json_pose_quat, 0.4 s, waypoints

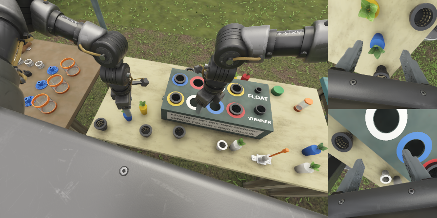R 469 -37 168, 1 0 -100, 88 -47 1, 69. L 388 267 133, 1 0 -100, -93 -38 -1, 68. Base. Camera 112 21 716, 46 15 -87, 31 -95 0
{"right": {"position": [0.469, -0.037, 0.168], "rotation": [0.003, 0.858, 0.513, 0.002], "gripper": 0.069}, "left": {"position": [0.388, 0.267, 0.133], "rotation": [0.000, -0.830, 0.558, -0.005], "gripper": 0.068}, "base": [0.000, 0.000, 0.000]}

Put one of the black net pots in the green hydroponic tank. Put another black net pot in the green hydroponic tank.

{"right": {"position": [0.382, 0.028, 0.118], "rotation": [0.001, 0.858, 0.514, 0.000]}, "left": {"position": [0.323, 0.365, 0.098], "rotation": [0.001, -0.813, 0.582, -0.001]}, "base": [0.000, 0.000, 0.001]}
